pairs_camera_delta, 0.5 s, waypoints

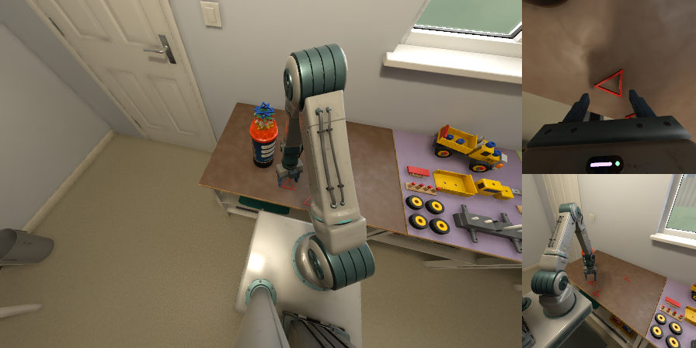R 131 39 839, 7 65 76, 95 -28 15, 73. Base. Camera 1538, 0 -49 -87

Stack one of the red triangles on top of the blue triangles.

position x=+0 y=+15 z=+27 rotation rx=+0.1 ry=+1.0 rz=+1.8 | base forward=+0 left=+0 turn_left=+0.0
